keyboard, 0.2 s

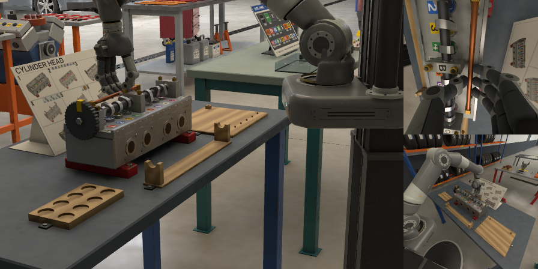R -256 422 1910, 8 100 -4, -89 9 45, 6, tips 0 -17 176, 30 13 178, 0 12 178, -30 12 178. Base. Camera 614, 0 29 96, 100 1 0

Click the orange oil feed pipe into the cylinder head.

> f4 j1 x6
